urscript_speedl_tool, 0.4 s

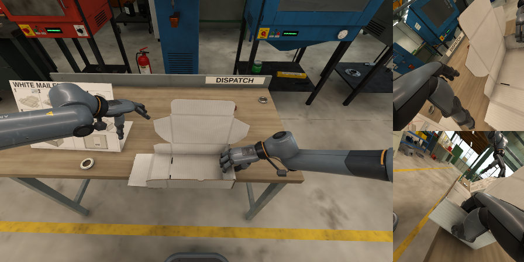R 132 618 321, -29 96 1, -96 -29 2, 17, tips 18 33 122, 25 66 125, 6 67 125, -14 67 120. L -228 463 415, 5 100 6, -60 8 -80, 96, tips 17 13 122, 29 -106 124, 6 -107 125, -18 -107 121. Base. Head 0 50. Camera 1464, 0 77 64, 100 0 0

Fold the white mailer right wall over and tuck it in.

speedl(in_tool([0.001, -0.003, 0.024, 0.53, 0.00, 0.00]), a=5) # right
rq_move(251) # right
set_thumb([0.000, 0.000, 0.000]) # right
set_index([0.000, 0.000, 0.000]) # right
set_middle([0.000, 0.000, 0.000]) # right
set_ring([0.000, 0.000, 0.000]) # right
speedl(in_tool([0.000, 0.000, 0.000, 0.00, 0.00, 0.00]), a=5) # left
rq_move(0) # left
set_thumb([0.000, 0.000, 0.000]) # left
set_index([0.000, 0.000, 0.000]) # left
set_middle([0.000, 0.000, 0.000]) # left
set_ring([0.000, 0.000, 0.000]) # left
set_base([0.000, 0.000, 0.000])
set_head([0.00, 0.00])
